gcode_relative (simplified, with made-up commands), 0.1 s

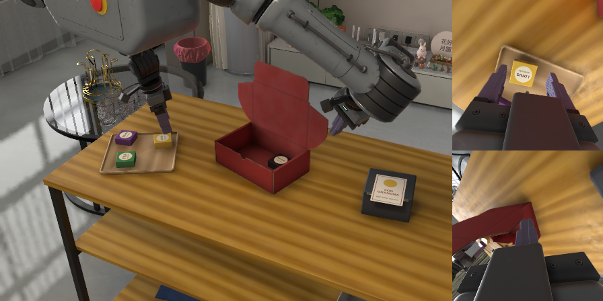R 451 -221 176, 12 46 -88, -16 -87 -47, 0. L 286 284 82, 17 -12 -98, -58 -82 0, 71. Base. Camera -628 -902 933, 59 60 -54, 69 -72 -4

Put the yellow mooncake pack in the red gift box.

T1 G91 G1 X0.0 Y0.0 Z0.0 A0.0 B0.0 C0.0 S0.1
T2 G91 G1 X-0.9 Y2.7 Z-2.0 A0.0 B0.0 C-0.3 S71.2
